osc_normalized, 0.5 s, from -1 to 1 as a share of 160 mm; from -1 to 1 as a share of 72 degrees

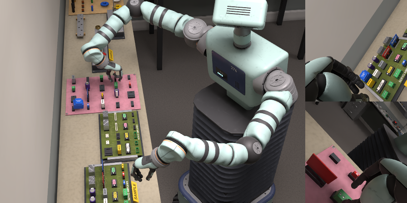R 374 -455 852, -1 0 -100, -87 50 1, 14, tips 13 21 105, 13 58 106, 5 36 62. L 681 199 1025, 0 0 -100, -71 70 0, 10, tips 13 -28 105, 18 -51 105, 4 -51 106. Base. Camera 1195 930 2160, -45 -59 -67, -80 60 0

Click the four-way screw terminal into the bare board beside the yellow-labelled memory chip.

[0.002, 0.020, 0.002, 0.000, 0.000, 0.000, 0.65, 0.000, 0.000, 0.000, 0.000, 0.000, 0.000, 0.000, 0.000, 0.000, 0.000, 0.000, 0.000, 0.000, 0.000, 0.000, 0.75, 0.000, 0.000, 0.000, 0.000, 0.000, 0.000, 0.000, 0.000, 0.000, 0.000, 0.000, 0.000]
